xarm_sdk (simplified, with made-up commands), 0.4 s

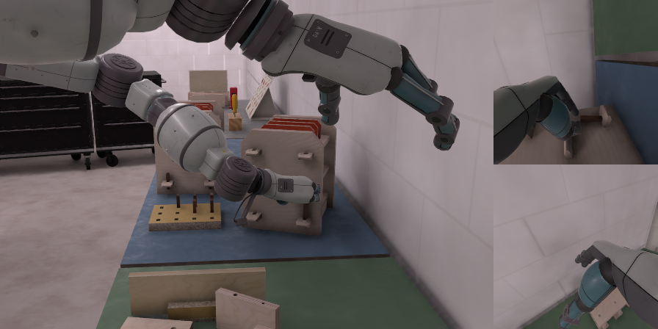R 904 -433 457, 48 51 -72, 73 -69 0, 119, tips 21 -14 152, 34 129 154, 9 130 155. L 945 266 118, 38 81 -44, -92 35 -15, 5, tips 21 -40 153, 24 -75 154, 9 -54 92. Base. Camera 705 -1005 565, 7 96 -26, 100 -7 -1
right.set_servo_cartesian([904.1, -432.8, 457.0, -179.9, -44.2, 46.5])
right.set_gripper_position(850)
right.move_thumb(21.2, -13.8, 151.8)
right.move_index(33.6, 129.0, 154.0)
right.move_middle(9.0, 130.0, 154.6)
left.set_servo_cartesian([945.2, 265.6, 117.7, -161.2, 62.3, -94.2])
left.set_gripper_position(33)
left.move_thumb(21.2, -39.7, 152.8)
left.move_index(23.8, -75.5, 154.3)
left.move_middle(8.9, -54.0, 92.5)
base.move(0.0, 0.0, 0.0)

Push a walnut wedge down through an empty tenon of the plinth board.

right.set_servo_cartesian([904.6, -433.2, 455.9, -179.9, -44.1, 46.4])
right.move_thumb(21.2, -13.7, 152.1)
right.move_index(33.6, 129.6, 154.0)
right.move_middle(8.9, 130.2, 154.6)
left.set_servo_cartesian([944.3, 266.0, 121.6, -161.3, 62.2, -91.1])
left.set_gripper_position(0)
left.move_thumb(21.3, -45.0, 153.1)
left.move_index(24.8, -69.1, 155.3)
left.move_middle(7.9, -54.0, 92.6)
base.move(0.1, 0.1, 0.0)
